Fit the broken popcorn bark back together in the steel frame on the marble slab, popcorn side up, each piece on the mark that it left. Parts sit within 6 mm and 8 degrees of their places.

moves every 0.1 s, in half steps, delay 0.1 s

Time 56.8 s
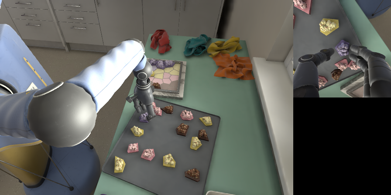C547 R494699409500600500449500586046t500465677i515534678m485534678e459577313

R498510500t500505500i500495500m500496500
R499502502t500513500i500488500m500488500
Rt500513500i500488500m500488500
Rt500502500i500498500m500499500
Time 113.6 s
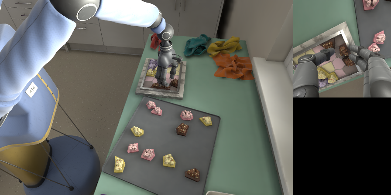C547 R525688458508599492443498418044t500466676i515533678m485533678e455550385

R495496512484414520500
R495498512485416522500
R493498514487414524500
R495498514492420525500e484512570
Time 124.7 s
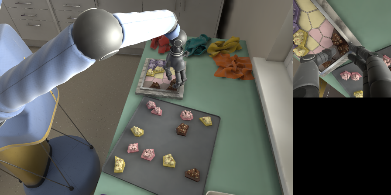C547 R532690458499600507555506417036t500470676i515529678m485529678e468567367

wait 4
R496496501
R496494501500504500500
R494494501500512500500
R492496502499520502500
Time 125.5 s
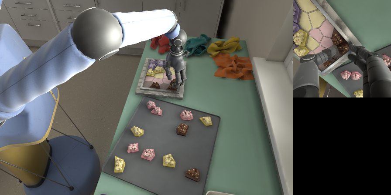C547 R532690458499600507554507416036t500470676i515529678m485529678e468567367

R488496503499536502500
R483498504499552502500
R476498502497568503500
R474498502497580505500
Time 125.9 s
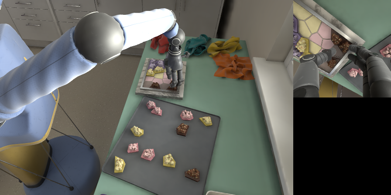C547 R530689458499600507529507405036t500470676i515529678m485529678e470569364

R472498505497584505500e514526490
R472498505497586505500e513524493
R472496505497586503500
R472498503497586503500
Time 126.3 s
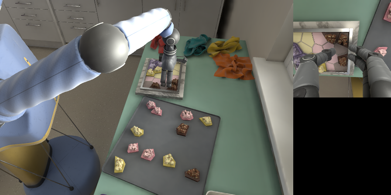C547 R524689458499600505466505406036t500470676i515529678m485529678e472574361

R472500503497588503500
R472498505497586503500
R470498505497586503500e512522499
R470498505497588503500e510520500
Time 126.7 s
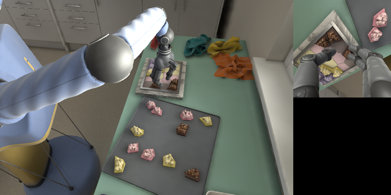C547 R518689459500600503415502447036t500470676i515529678m485529678e475580358

R472496503497586503500e510522498
R472498503497584503500e508518500
R474500504498578500500e494486508
R478500503498566500500e479456515
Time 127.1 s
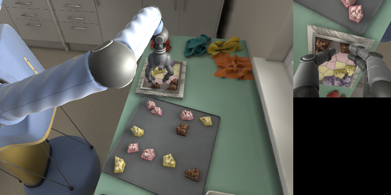C547 R512689459500600502401500512036t500470676i515529678m485529678e477584357

R482500502498552500500e480456517
R488502503498536500500e487472514
R492504502500520500500e496490507
R496506501500508500500e500502500
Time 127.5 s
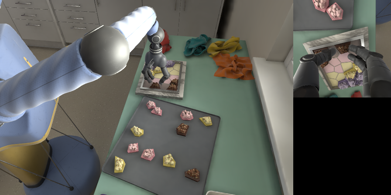C547 R509690460500600500414500550036t500470676i515529678m485529678e472574361

hold
hold
R499496502500500500500
hold
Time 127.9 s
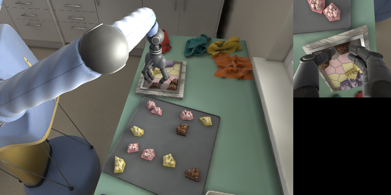C547 R509691460500600500416500554036t500470676i515529678m485529678e472574361

hold
R496502501
R496506499
R496510501
R498512500
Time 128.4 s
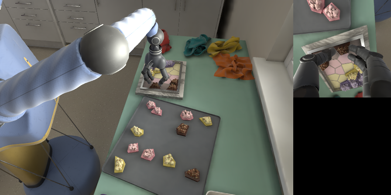C547 R508692459500600500416500554036t500470676i515529678m485529678e472575361

R499510502
R499504502t500504500i500496500m500496500
Rt500502499i500497499m500498499
R496498501t500503500i500496500m500497500
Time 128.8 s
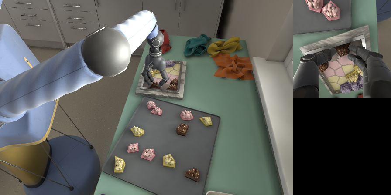C547 R508694460500600500416500554035t500471676i515528678m485528678e473576361

Rt500502500i500498500m500498500
Rt500502500i500498500m500498500
Rt500501500m500499500
Rt500501499i500498499m500499499
hold
Rt500502500i500498500m500498500
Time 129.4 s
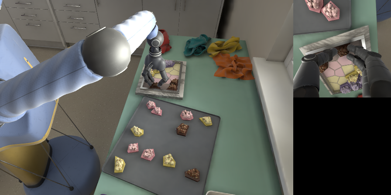C547 R508694459500600500416500554028t500474676i515524678m485525678e473576361

R500498502
R502498501
R504500499i500498500m500498500
R506500499
hold
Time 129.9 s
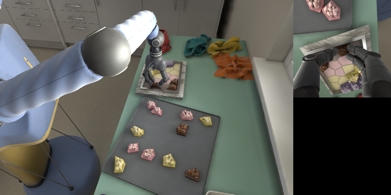C547 R509694459500600500416500554026t500476676i515523678m485524678e473576361

R502498501i500499500m500499500
Rt500499500i500501500m500501500
R498496500t500497500i500504500m500503500
R496492501t500495500i500506500m500504500
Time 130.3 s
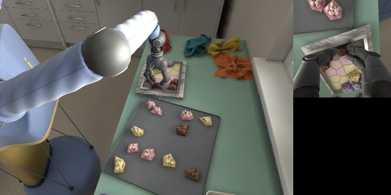C547 R510694459500600500416500554026t500475676i515522678m485524678e473577361

R496488501
R498480499m500502500
R500472492500504500500t500496500i500504500m500504500
R504478476500514500500t500491500i500509500m500509500
